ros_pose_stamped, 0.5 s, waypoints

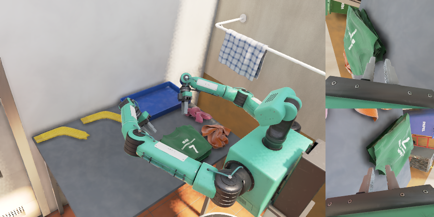R 622 -127 126, -54 47 -70, -67 25 69, 25. L 636 115 88, -66 -38 -65, 56 33 -76, 20. Base. Camera -153 866 1100, 55 -57 -61, -67 -74 9
right_pose: {position: {x: 0.6216, y: -0.1272, z: 0.1265}, orientation: {x: 0.486, y: -0.783, z: -0.370, w: 0.117}}
right_gripper: {position: 0.0255}
left_pose: {position: {x: 0.6357, y: 0.1152, z: 0.0881}, orientation: {x: -0.452, y: -0.786, z: 0.364, w: 0.211}}
left_gripper: {position: 0.0205}
base: {forward: 0.0000, left: 0.0000, turn_left: 0.000}

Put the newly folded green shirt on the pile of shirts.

right_pose: {position: {x: 0.6419, y: -0.0969, z: 0.1017}, orientation: {x: 0.447, y: -0.772, z: -0.392, w: 0.224}}
right_gripper: {position: 0.0261}
left_pose: {position: {x: 0.6356, y: 0.1155, z: 0.0881}, orientation: {x: -0.452, y: -0.786, z: 0.364, w: 0.211}}
base: {forward: -0.0001, left: 0.0000, turn_left: 0.000}
